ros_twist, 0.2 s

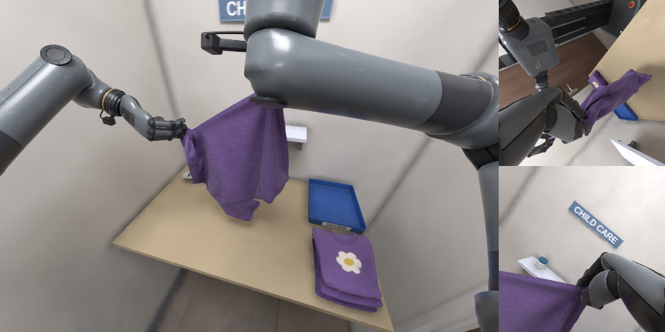R 544 -84 566, 46 -11 -88, 86 -21 47, 0, tips 15 40 124, 24 50 125, 6 51 126, -13 48 121. L 608 164 454, 51 -80 -32, 84 41 35, 0, tips 19 -41 123, 24 -58 126, 6 -51 126, -13 -48 121. Base. Head -4 36. Camera 137 -6 654, 81 -6 -59, -7 -100 0

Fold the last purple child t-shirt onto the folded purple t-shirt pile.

right_twist: {linear: {x: 0.000, y: 0.000, z: 0.000}, angular: {x: 0.00, y: 0.00, z: 0.00}}
right_gripper: {position: 0.000}
right_thumb: {thumb_x: 0.000, thumb_y: 0.000, thumb_z: 0.000}
right_index: {index_x: 0.000, index_y: 0.000, index_z: 0.000}
right_middle: {middle_x: 0.000, middle_y: 0.000, middle_z: 0.000}
right_ring: {ring_x: 0.000, ring_y: 0.000, ring_z: 0.000}
left_twist: {linear: {x: 0.000, y: 0.000, z: 0.000}, angular: {x: 0.00, y: 0.00, z: 0.00}}
left_gripper: {position: 0.000}
left_thumb: {thumb_x: 0.000, thumb_y: 0.000, thumb_z: 0.000}
left_index: {index_x: 0.000, index_y: 0.000, index_z: 0.000}
left_middle: {middle_x: 0.000, middle_y: 0.000, middle_z: 0.000}
left_ring: {ring_x: 0.000, ring_y: 0.000, ring_z: 0.000}
cmd_vel: {linear: {x: 0.000, y: 0.000}, angular: {z: 0.00}}
head: {pan: 0.00, tilt: 0.00}
